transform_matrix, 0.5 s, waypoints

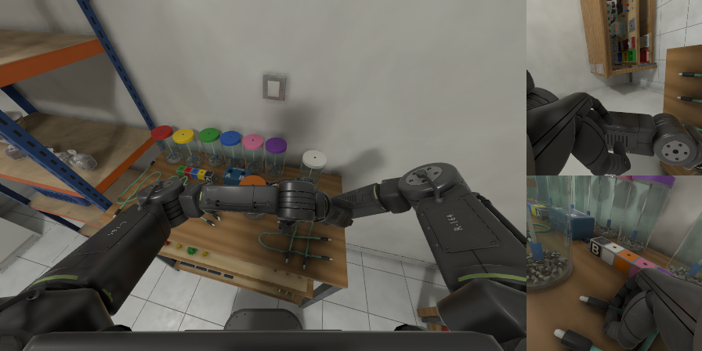R 515 -98 -2, -4 46 -89, 100 8 0, 0, tips 15 30 90, 16 44 92, 5 37 58, -8 34 53, -17 33 47. L 376 -189 255, 69 -28 -67, 49 86 15, 15, tips 14 -20 90, 14 -59 91, 6 -36 62, -8 -34 55, -18 -33 50. Base. Head 0 49. Camera 132 -1 673, 66 0 -75, 0 -100 0
right matrix: -0.076 0.996 -0.037 0.515 0.884 0.084 0.459 -0.098 0.461 0.002 -0.887 -0.002; gripper: 0.000; thumb: 0.015 0.030 0.090; index: 0.016 0.044 0.092; middle: 0.005 0.037 0.058; ring: -0.008 0.034 0.053; little: -0.017 0.033 0.047
left matrix: -0.532 0.493 0.688 0.376 0.431 0.858 -0.280 -0.189 -0.728 0.148 -0.669 0.255; gripper: 0.015; thumb: 0.014 -0.020 0.090; index: 0.014 -0.059 0.091; middle: 0.006 -0.036 0.062; ring: -0.008 -0.034 0.055; little: -0.018 -0.033 0.050
base: 0.000 0.000 0.000
head: -0.001 0.849

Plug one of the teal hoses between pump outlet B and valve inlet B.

right matrix: -0.086 0.995 -0.055 0.515 0.878 0.101 0.468 -0.098 0.471 -0.008 -0.882 0.030; thumb: 0.020 0.057 0.069; index: 0.023 0.019 0.068; middle: 0.005 0.037 0.055; ring: -0.008 0.034 0.049; little: -0.018 0.033 0.044
left matrix: -0.558 0.440 0.703 0.382 0.399 0.886 -0.237 -0.169 -0.727 0.148 -0.670 0.250; middle: 0.006 -0.036 0.063; little: -0.018 -0.033 0.051
head: 0.001 0.848
